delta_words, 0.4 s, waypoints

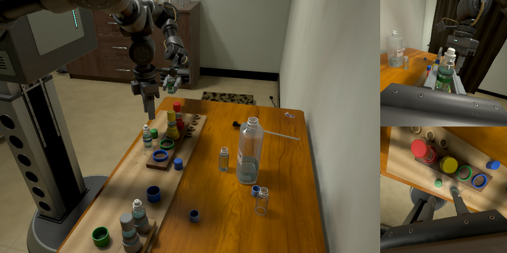R -142 466 798, 0 100 0, 40 0 -92, 41. L -78 430 910, -14 0 -99, -99 0 14, 28. Base. Camera 590, -1 55 84, 100 2 0

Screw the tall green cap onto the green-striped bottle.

R right 5 down 49 away 21 ccw 2 L right 0 close 9 B500500500
